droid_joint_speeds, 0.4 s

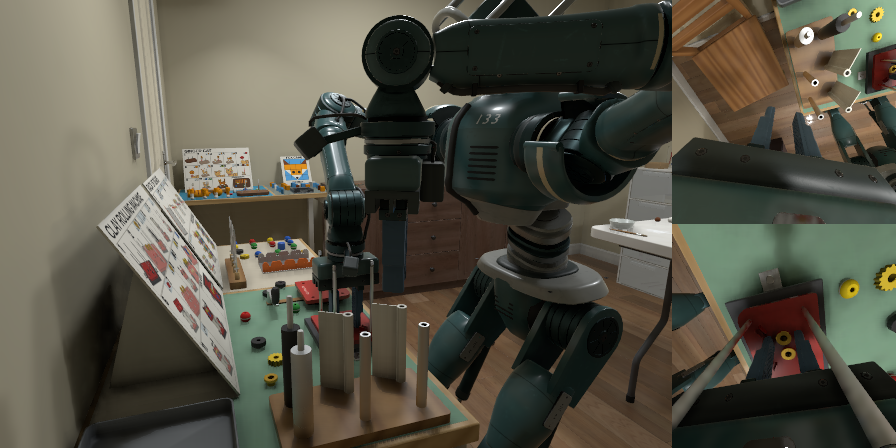R joints 104 -7 -125 85 -70 56 -9, 406 70 32, 0 0 -100, 100 0 0, 29. L joints 128 62 -123 96 -73 90 -1, 454 371 228, 0 0 -100, -49 -87 0, 26. Torso joints 365. Base. Camera 633 746 372, -29 -93 -22, -95 30 -1

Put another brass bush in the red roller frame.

[0.04, 0.02, 0.03, 0.03, 0.02, 0.03, 0.00, 0.77, -0.05, -0.05, 0.01, -0.03, 0.01, -0.04, 0.01, 0.65, 0.000, 0.000, 0.000, 0.000]
